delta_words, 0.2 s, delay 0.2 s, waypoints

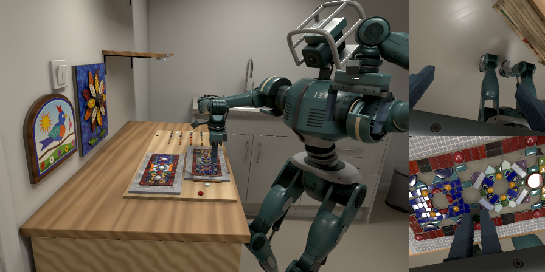R 59 399 1003, 0 100 0, -2 0 100, 11. L 372 142 647, 0 100 0, -55 0 84, 110. Base. Camera 449, 2 29 96, 100 -5 0

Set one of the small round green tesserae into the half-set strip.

R down 8 near 1 tipaway 0 close 11 L right 0 B500500500
